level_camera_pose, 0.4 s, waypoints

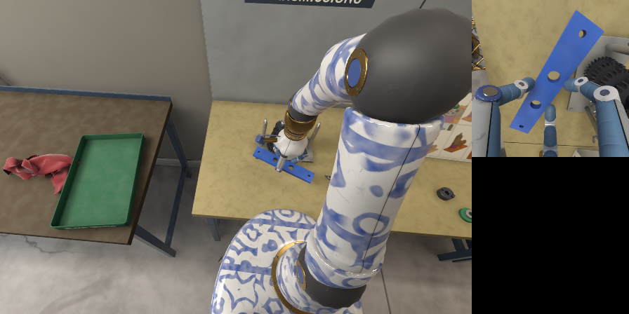R 156 647 369, -1 100 0, 50 1 87, 46, tips 0 -34 146, 26 15 146, -26 15 146. Base. Camera 1453, 0 86 51, 100 0 0
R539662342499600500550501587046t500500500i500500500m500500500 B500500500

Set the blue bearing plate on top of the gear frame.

R544645357500600500524500597030t500510497i491495497m509495497
